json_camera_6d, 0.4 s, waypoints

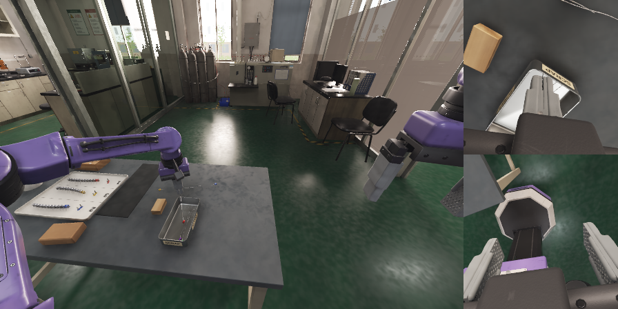R 273 64 250, 0 84 54, 96 15 -23, 94. L -197 131 622, 0 84 55, 95 -17 26, 0. Base. Camera 533, 0 -84 -54
{"right": {"position": [0.273, 0.064, 0.250], "rotation": [0.269, -0.524, 0.808, 0.963, 0.146, -0.226], "gripper": 0.094}, "left": {"position": [-0.197, 0.131, 0.622], "rotation": [-0.312, -0.519, 0.796, 0.950, -0.171, 0.261], "gripper": 0.000}, "base": [0.000, 0.000, 0.000]}

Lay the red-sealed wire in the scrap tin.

{"right": {"position": [0.274, 0.064, 0.250], "rotation": [0.269, -0.524, 0.808, 0.963, 0.146, -0.226], "gripper": 0.094}, "left": {"position": [-0.180, 0.146, 0.599], "rotation": [-0.045, -0.546, 0.837, 0.999, -0.026, 0.037], "gripper": 0.003}, "base": [0.000, 0.000, 0.000]}
